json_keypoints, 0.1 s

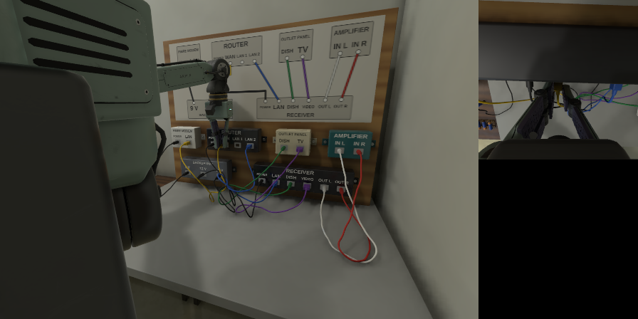R 787 118 993, 8 1 -100, 3 -100 0, 14. Base. Camera 80 -220 1130, 90 35 -25, 35 -94 -2
{"arm": {"points": [776.7, 117.8, 1112.3, 786.3, 135.3, 992.8, 787.2, 101.7, 992.7]}, "base": [0.0, 0.0, 0.000]}

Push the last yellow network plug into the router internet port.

{"arm": {"points": [783.6, 117.0, 1112.0, 796.2, 129.5, 992.7, 796.9, 105.3, 992.7]}, "base": [0.2, 0.0, 0.000]}
